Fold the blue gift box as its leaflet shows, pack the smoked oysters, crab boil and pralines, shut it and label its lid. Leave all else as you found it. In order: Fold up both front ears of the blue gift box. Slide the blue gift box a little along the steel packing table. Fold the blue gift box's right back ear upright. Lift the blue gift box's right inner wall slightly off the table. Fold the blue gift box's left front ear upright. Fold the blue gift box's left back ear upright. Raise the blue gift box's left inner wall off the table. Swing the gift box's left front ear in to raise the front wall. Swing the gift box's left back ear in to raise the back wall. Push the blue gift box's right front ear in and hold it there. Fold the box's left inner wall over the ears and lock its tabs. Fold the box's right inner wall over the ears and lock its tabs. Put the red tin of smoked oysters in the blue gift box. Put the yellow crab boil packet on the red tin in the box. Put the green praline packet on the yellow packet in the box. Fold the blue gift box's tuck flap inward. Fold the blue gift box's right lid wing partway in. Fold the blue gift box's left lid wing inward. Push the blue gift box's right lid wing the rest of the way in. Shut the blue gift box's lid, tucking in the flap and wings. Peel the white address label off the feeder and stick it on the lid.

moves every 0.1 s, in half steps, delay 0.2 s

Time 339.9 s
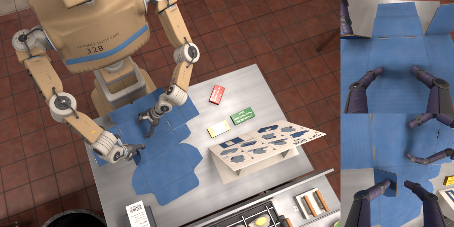C572 R469801307537591520580458543030t500476646i500523646e409722334 L469812335449581472453501588064t500541646i500460646e522749405

R521530515
R510520511
R501500502
R492470498t500499500
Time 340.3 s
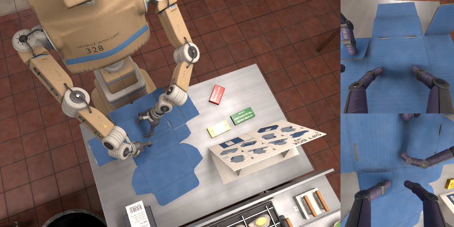C572 R475807310537591520580458543028t500479646i500523646e414727340 L469812336449581472453501588064t500541646i500460646e522749405

R483438494t500499500 Li500496502
R471412491t500498500
R459410492t500499500
R437428504502500500500
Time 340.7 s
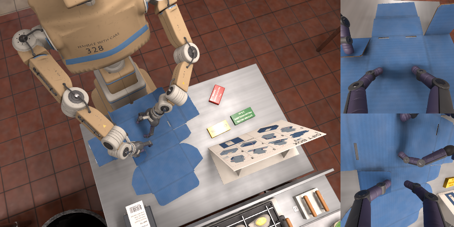C572 R473797308537591520580458543029t500477646i500523646e410719335 L469812335449581472453501588064t500541646i500460646e522749405

R416456515 Li500495501
R400476522500500500500e362500447
R393492526e364504466
R392506524e379508482 Lt500502501
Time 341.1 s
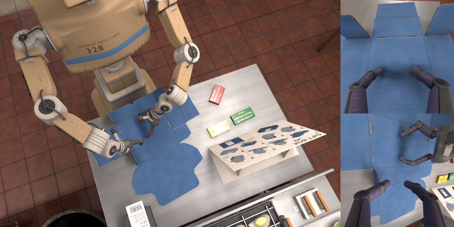C572 R460787309538591519580458543030t500477646i500523646e385716323 L469812336449581471452501588064t500541646i500460647e523749405

R394518514e395516494
R398534505
R402544498
R404550490
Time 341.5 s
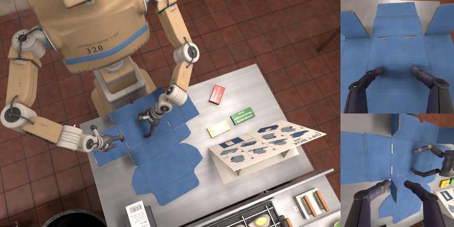C572 R439789312538591519580458543030t500477646i500523646e362719321 L469812336449581472453501588064t500541646i500460646e522749405

R405554484
R411558475
R423556470
R454534479
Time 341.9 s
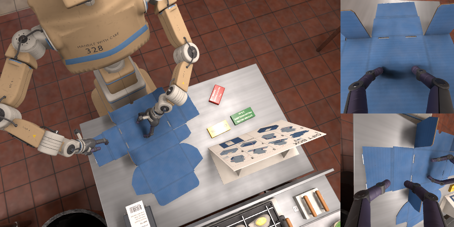C572 R419800309538590520580457543030t500477646i500523646e347723324 L469812336449581472453501588064t500541646i500460646e522749405

R481512494
Lt500503501i500495502
hold
hold
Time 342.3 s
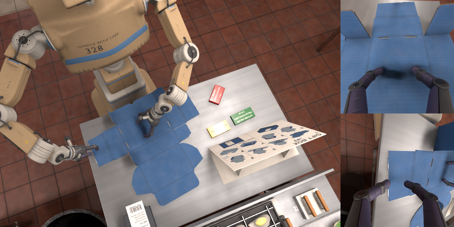C572 R410807306538590520580457543030t500477646i500523646e345725325 L469812336449581472453501588064t500541646i500460646e522749405

hold
R504496501 Li500494501
hold
R502498500
Lt500503500
Li500494501
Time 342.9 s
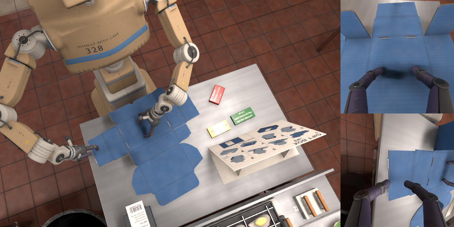C572 R411806305537591520580458543030t500477646i500523646e346725325 L469812335449581472453501588064t500541646i500460647e522749405

hold
R501498502 Li500493501
R501502502
R501510502
R503520503
R511520507 Li500493502
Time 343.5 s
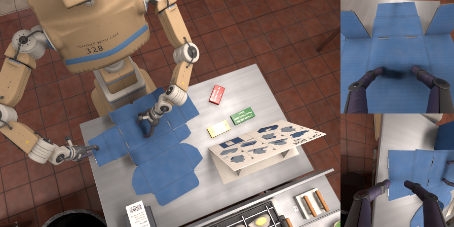C572 R411807305537591520580458543030t500477646i500523646e346726325 L469812335449581472453501588064t500541646i500460646e522749405

R522512513 Lt500503501
R523494516
R519484515
R514478509
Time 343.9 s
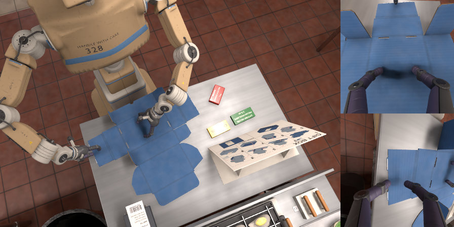C572 R413810307537591519580458543032t500474646i500523646e348727325 L469812336449581472452501588064t500541646i500460646e523749405

R510472509t500506499 Lt500503501
R510466509t500508499
R514462509t500510498
R520456513t500512498
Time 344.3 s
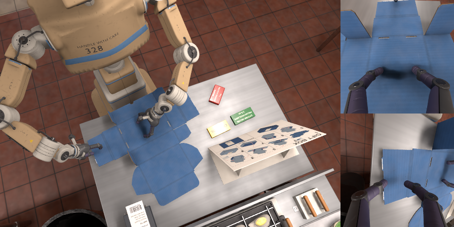C572 R414806307537591519580459543037t500469647i500523646e347725324 L469812335449581472452501588064t500541646i500460647e523749405

R525456516t500513497 Li500492501
R532462520t500514497
R538468523t500515497
R543474526t500515497e523490491
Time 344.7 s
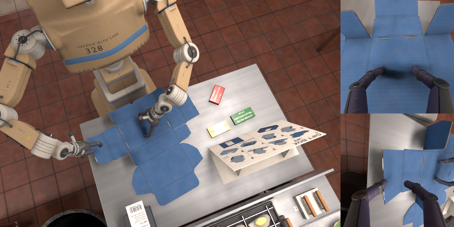C572 R417798309536591519581459543035t500471647i500523646e348722324 L469812335449581472453501588064t500541646i500460647e523749405

R547482527t500514497e522492495
R547492527
R540496524t500500501
R536498523t500495502
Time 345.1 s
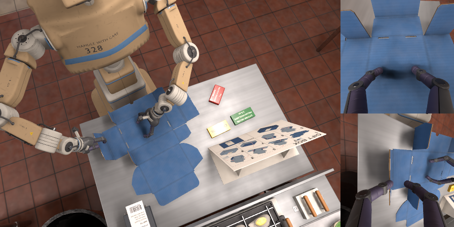C572 R425793313536591519580459543020t500487643i500523646e353719322 L469812336449581472453501588064t500540646i500459646e522749405

R532500520t500492502
R526490518502502500500t500482502i500510500 L500510508
R518470512506510501500t500477501i500517500 L502486511501502496500t500504501
R518462512512520503500 L510466517499508496500t500490500i500510501
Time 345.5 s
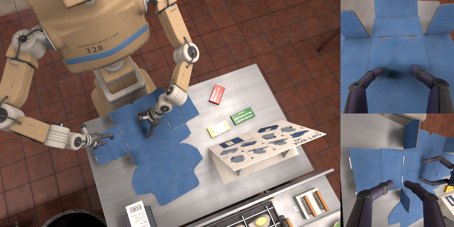C572 R432793317537591520580458543026t500480645i500523646e357720322 L469812336449581472453501588064t500541646i500459646e522749405

R528476519516528504500 L523454524491518494500t500489499i500510499
R537492525517530506500i500504500 L534458532488526491500t500489499i500510499
R540498524517532506500 L537464535486532489500t500489499i500513499
R540498524519534506500t500499500 L539468536486534489500t500495500i500512500e544462512
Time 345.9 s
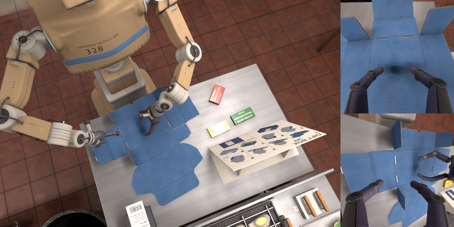C572 R437788319538590522586457526062t500460646i500539646e361720321 L472806339450582473460506592051t500533646i500465647e528746407

R538500523519534506500e531498499 L538470538486534489500t500495500i500505500e548458515
R540500524519534506500e531496499 L542468539486534489500t500499500i500501500e547456519
R538498523517532506500e531502501 L540468538486532489500t500487496i500517494e540462522
R537502525517534506500 L541468536486532489500t500499500i500502500e538460521
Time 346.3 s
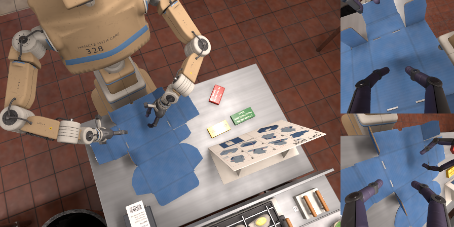C572 R446788324539588525592460496064t500459646i500540647e367720321 L481799347452584477487519597034t500525646i500474647e538739411

R537506525519534506500 L538470538486534489500t500491498i500515496e536458523
R540510524519534505500 L538472538486534489500t500505502i500494502e534458522
R540514524518534504500 L536472539486534489500e532460528
R540518524517532506500 L532478540486532489500e529464527
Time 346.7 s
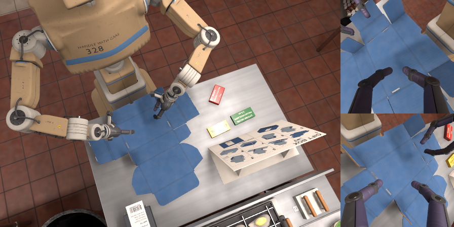C572 R453789328541587527590466472064t500459646i500540647e373723322 L489793353453586478509529595016t500518644i500485644e546731417

R540524524517532506500 L527482541486532489500i500496501
R539528526518534504500 L525490543486532489500
R539530526518534504500 L520496546486534489500
R540530524519534506500 L515500549486534489500
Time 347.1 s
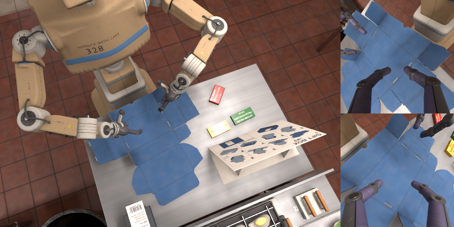C572 R462794333544586528582475448064t500459646i500540647e379729323 L496790361456587480532537587029t500523646i500478646e552725423

R538530523517532506500 L513502548486532489500
R540530524518534504500 L513504548486532489500
R539530526518534504500 L511504550484534488500
R536530523517532506500 L511504550484534488500
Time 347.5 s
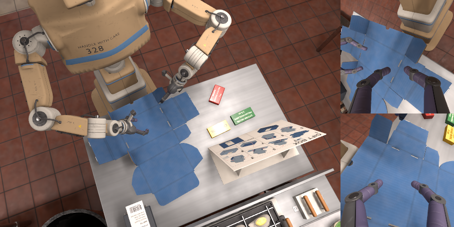C572 R471801338547584528567487427064t500459646i500540647e386736327 L499790371459589480555542572029t500523646i500477646e556724431

R532530522515528506500 L511504550486534489500
R523530516510520502500 L510510545488530489500
R510530509506512501500 L504520536490524491500
R501530502 L497534522493516494500
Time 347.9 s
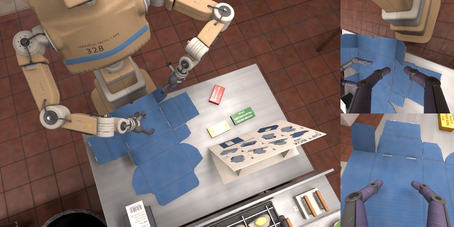C572 R479808342550582528549500413064t500459646i500540647e391741331 L503792382462590480575543550029t500523646i500477646e559724439

R498530500 L492548508
R498522500 L490544500
R493520503i500502501 L494526499
Ri500503501
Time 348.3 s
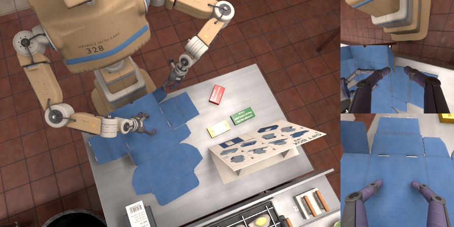C572 R480812342551582527547500412063t500458646i500538646e392744332 L502800385463591480580542543029t500523646i500477646e559729441

Rt500501501i500503502
Ri500504502
hold
Ri500505502 L498496500
L497496497
hold
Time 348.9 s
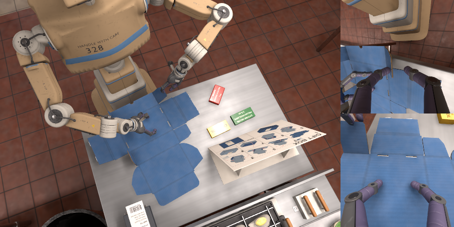C572 R480812342551581528547500412063t500458646i500538646e392744332 L502802384463591480580542543029t500523646i500477646e559730441

Rt500502501i500506503
hold
Ri500507502
Rt500502500i500508502 L496498499
L483502492
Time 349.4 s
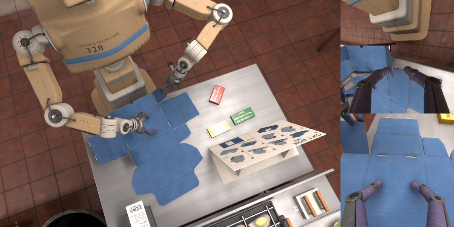C572 R480812342551581527547500412063t500459646i500538646e392744332 L501801384463591480580542543029t500523646i500477646e558730440

Ri500509502 L471504485
R495520503500498502500 L461504481e486504462
L459502480
Ri500510502 L461492481
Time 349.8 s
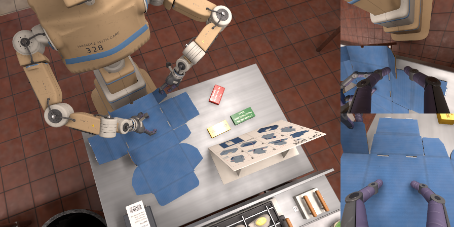C572 R480812342551581527547500412063t500459646i500538646e392744332 L498802382463591480580542543029t500523646i500477646e556731435

L459482480
Ri500511501 L458478478
L456482477
Rt500502500i500511501 L454488477
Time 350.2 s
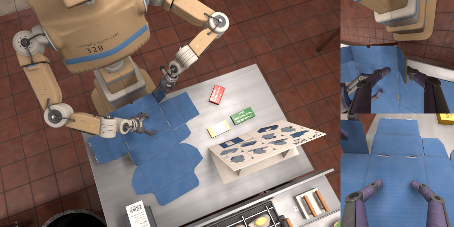C572 R480812342552581527547500412063t500459646i500539647e392744332 L490801378463591480580542543030t500524646i500477646e553731427

R495520503i500511501 L454494477
Ri500512501 L452504477
L453514475
L458524478t500498500
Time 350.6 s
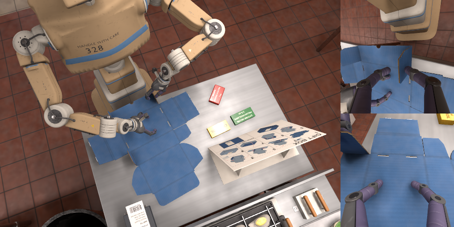C572 R480812342552581527547500412063t500460646i500539646e392744332 L479799372463591480580542543031t500525646i500477646e547731418

L461530481
Ri500512502 L468534486
Rt500500501 L478530491
L487520495498500500500
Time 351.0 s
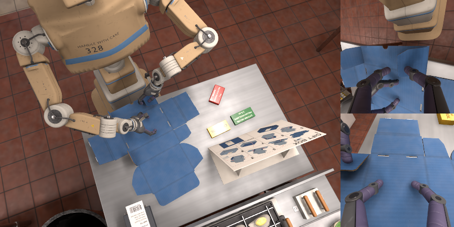C572 R480812342552581527547500412063t500460646i500540646e392744332 L472805368463591481580542543029t500523646i500477646e540736412

L496502499
Ri500513501 L505472503
L513438507t500502500
Rt500499500 L526414512t500502500e527440506
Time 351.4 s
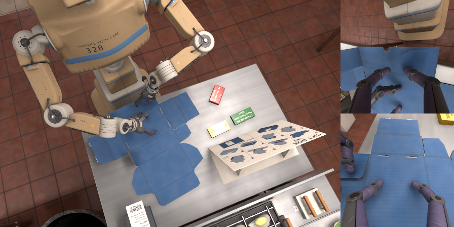C572 R480812342552581527547500412063t500460646i500540647e392744332 L470807367463591480580542543028t500522646i500477646e539736411

L536412513
L556436497
L574464480
Ri500514501 L590488466
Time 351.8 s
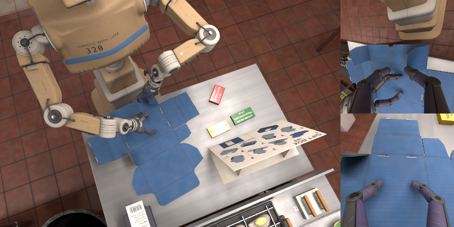C572 R480812342552581527547499412063t500460646i500540647e392744332 L475791369463591479580542543030t500524646i500477646e545725414

L596502457
L595512452
Rt500498501 L591518451
L586526448
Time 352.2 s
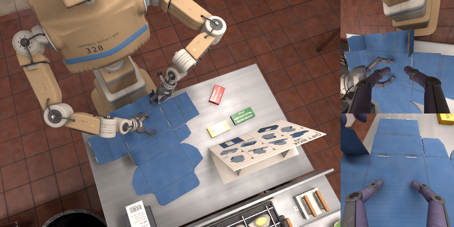C572 R480812342552581527547499412063t500460646i500540647e392744332 L494789361462591480580543543030t500524646i500477646e550723419

Ri500515501 L583534445
L580542441
L571548441
Rt500498500 L562550445500500498500
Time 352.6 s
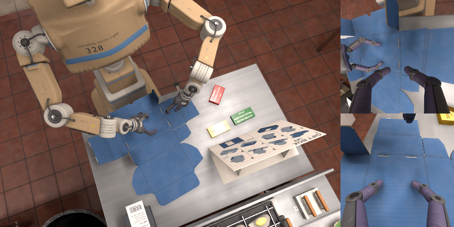C572 R480812342552581527547500412063t500460646i500540647e392744332 L512796350462590480580543543030t500524646i500477646e546723414

L553548451e415502425
Ri500516500 L545534457e411506434
L529512474e441508462
L508500492497500497500e478508487
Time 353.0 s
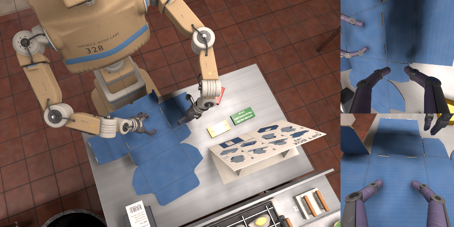C572 R480812342552581527547499412064t500459646i500540647e392744332 L525806339461590481579543543030t500524646i500477646e530724400

Rt500497501 Le496506501
hold
hold
hold
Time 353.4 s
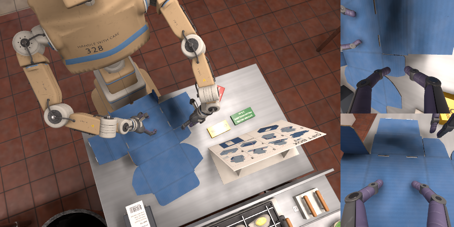C572 R480812342552581528548500412065t500460646i500541646e392744332 L527807337463590480580543542030t500524646i500477646e528725399

hold
L497498505
hold
Rt500496501
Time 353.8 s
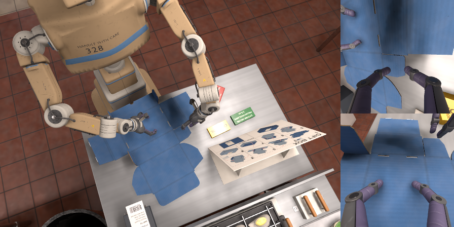C572 R480812342552581528548500412065t500460646i500541646e392744332 L527807337463591480580543542030t500524646i500477646e528725399

Ri500514501
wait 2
L499500504
L499504504500498500500
L497514503
L494522501
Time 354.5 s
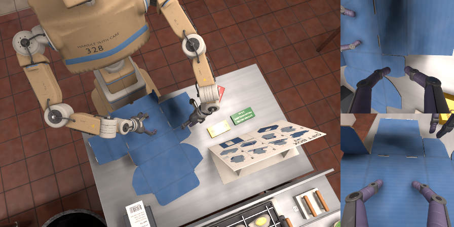C572 R480812342552581528548500412065t500459646i500541646e392744332 L527807337463591480580542542030t500524646i500477646e528725399

L484518496
Ri500513501 L476508490
L475496492
L479484495
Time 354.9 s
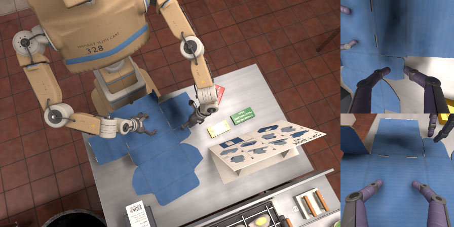C572 R480812342552581528548500412065t500460646i500541646e392744332 L526810336463591479580542543027t500521645i500477646e525727398

Rt500495500 L484478498t500500501
L488472499500502502500t500496500
Ri500513501 L488464499t500493499
Rt500496501 L484460496t500492499
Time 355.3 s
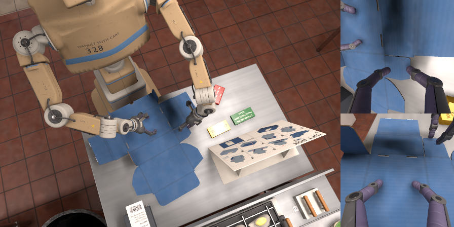C572 R480812342552581528548500412065t500459646i500541646e392744332 L523807335464591480580542543036t500530647i500477646e526725398

L481456495t500491498
L475456492t500489498
L468462488t500489498
L466470488t500490498
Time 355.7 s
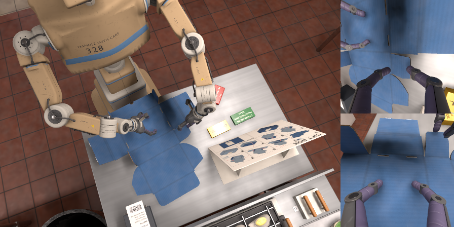C572 R480812342552581527548499412065t500459646i500541647e392744332 L522800334464591480580542543034t500528647i500477646e528719398

L492486500t500491498
Ri500512501 L528508521
L547532529t500498499
L543550528t500504501
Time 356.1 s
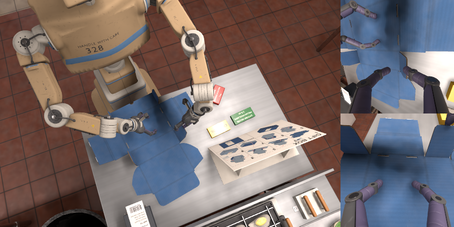C572 R480812342552581528548500412065t500459646i500541647e392744332 L519795333463591480580542543024t500518645i500477646e528718398

L519556517t500506501
L501552504
L483532494
L476508490
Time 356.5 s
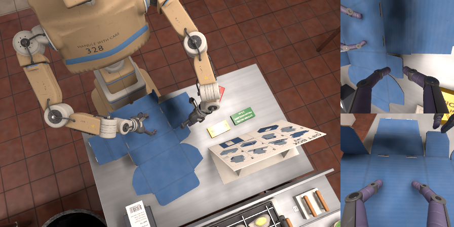C572 R480812342552581528548500412065t500459646i500541647e392744332 L526805337462590480580543543028t500522646i500477646e528725399

L468480486
L465462484
L461460483
L459468482
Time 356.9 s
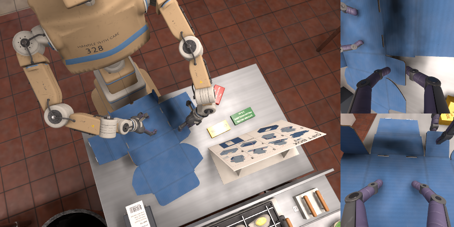C572 R480812342552581528548500412065t500459646i500541647e392744332 L521806334463591480580542543029t500523646i500477646e525724397

L457474482
L455478481
L452486478t500499500
L452494478
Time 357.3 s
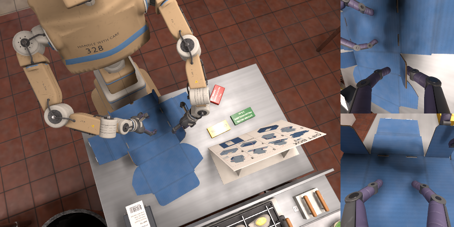C572 R480812342552581528548500412065t500459646i500541647e392744332 L513800330463591480580542543030t500524646i500477646e520721394

L452504478
Ri500512501 L454514479t500499500
L456522479t500498500
L461528483
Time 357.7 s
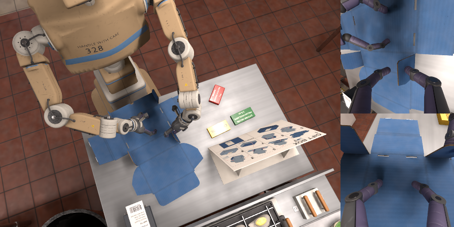C572 R480812342552581528548500412065t500459646i500541647e392744332 L504800324463591480580542543031t500525646i500477646e511722391

L466532486
L476534490
Rt500496501 L485524494
L496506499
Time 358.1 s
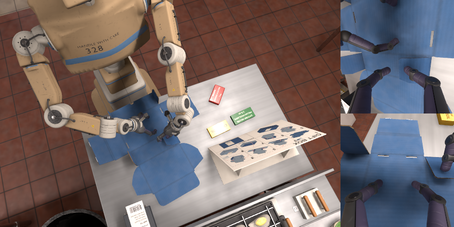C572 R480812342552581528548500412065t500459646i500541647e392744332 L496806321463591481580542543029t500523646i500477646e503728390

Rt500496501 L503480505e525474500
Ri500511501 L510448509t500503501e549442501
L523416516t500502501e564424507
L529408525
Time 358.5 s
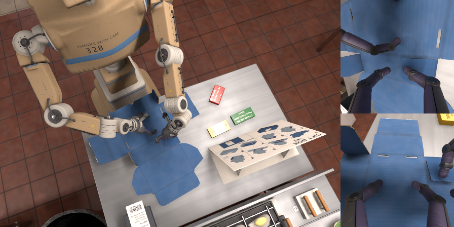C572 R480812342552581528548500412065t500459646i500541647e392744332 L496805320463591480580542543028t500522646i500477646e508723390

L534422549502500500500
L534450576
Rt500496500 L535472595
L538488603
